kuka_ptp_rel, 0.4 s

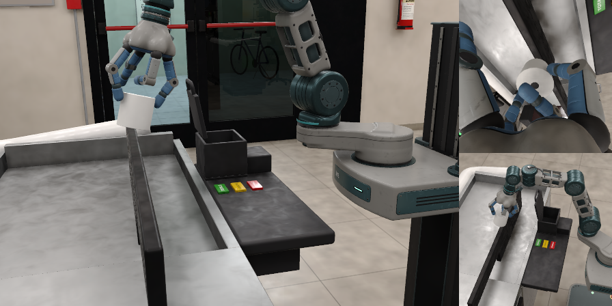R joints 32 -43 15 75 -1 74 -96, 656 1 299, 28 6 -96, -29 96 -3, 85, tips 0 -125 136, 42 0 157, 0 -21 116, -43 0 157. Torso joints 574. Camera 700 1030 463, -22 -94 -28, -97 23 -2

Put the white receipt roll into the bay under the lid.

PTP_REL {A1 7.97, A2 -9.45, A3 -9.63, A4 9.83, A5 -2.71, A6 2.14, A7 19.98}
